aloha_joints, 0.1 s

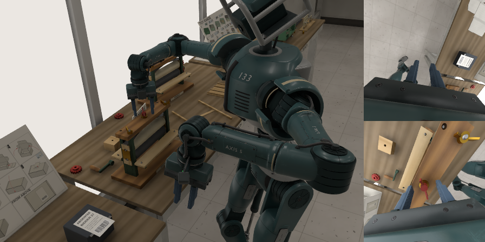R joints 75 66 -72 117 -93 97 145, 398 -290 247, 0 1 -100, -100 10 0, 58. L joints 122 75 -114 123 94 -85 -83, 394 319 307, 17 0 -98, 75 -64 14, 28. Torso joints 477. Base. Camera 554 1038 986, -19 -84 -51, -96 26 -5
[2.132, 1.308, -1.985, 2.146, 1.635, -1.481, -1.454, 0.26, 1.309, 1.154, -1.253, 2.037, -1.624, 1.684, 2.532, 0.52, 0.477, 0.000, 0.000, 0.000]

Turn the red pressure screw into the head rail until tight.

[2.132, 1.308, -1.985, 2.146, 1.635, -1.481, -1.454, 0.26, 1.305, 1.152, -1.249, 2.036, -1.625, 1.688, 2.231, 0.52, 0.477, 0.000, 0.000, 0.000]
